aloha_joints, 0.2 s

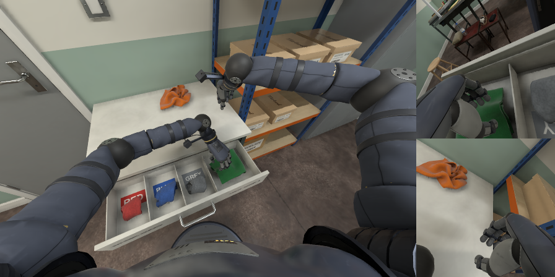R joints 97 35 -94 101 -119 75 -109, 598 -105 982, 0 0 -100, 100 1 0, 24, tips 15 27 124, 21 66 125, 4 67 125, -13 67 121, -28 68 110. L joints 63 7 -85 69 102 -75 -84, 430 -77 758, -1 -1 -100, 75 66 -1, 34, tips 15 -22 125, 21 -71 125, 4 -71 125, -12 -72 121, -28 -74 109. Torso joints 650. Base. Head -5 52. Camera 125 -6 1355, 61 -5 -79, -9 -100 0
[1.102, 0.124, -1.484, 1.208, 1.788, -1.312, -1.459, 0.36, 0.015, -0.022, 0.125, 0.021, -0.071, 0.125, 0.004, -0.071, 0.125, -0.012, -0.072, 0.121, -0.028, -0.074, 0.109, 1.687, 0.606, -1.640, 1.767, -2.080, 1.304, -1.904, 0.25, 0.015, 0.027, 0.124, 0.021, 0.066, 0.125, 0.004, 0.067, 0.125, -0.013, 0.067, 0.121, -0.028, 0.068, 0.110, 0.650, 0.000, 0.000, 0.000, -0.088, 0.907]

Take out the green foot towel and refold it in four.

[1.097, 0.065, -1.494, 1.106, 1.797, -1.391, -1.614, 0.36, 0.015, -0.022, 0.125, 0.021, -0.071, 0.126, 0.004, -0.070, 0.125, -0.012, -0.073, 0.121, -0.027, -0.074, 0.110, 1.687, 0.606, -1.640, 1.767, -2.080, 1.304, -1.904, 0.25, 0.015, 0.027, 0.124, 0.021, 0.066, 0.125, 0.004, 0.066, 0.125, -0.013, 0.067, 0.121, -0.028, 0.068, 0.109, 0.650, 0.000, 0.000, 0.000, -0.086, 0.907]
